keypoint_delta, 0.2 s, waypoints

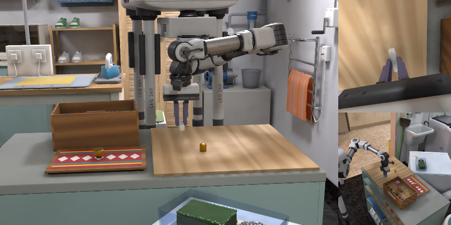R 33 333 1287, 0 100 1, -100 0 -8, 14. Base. Camera 390, 0 23 97, 100 2 0

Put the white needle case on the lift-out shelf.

R481456496485500500513500502 B500500500
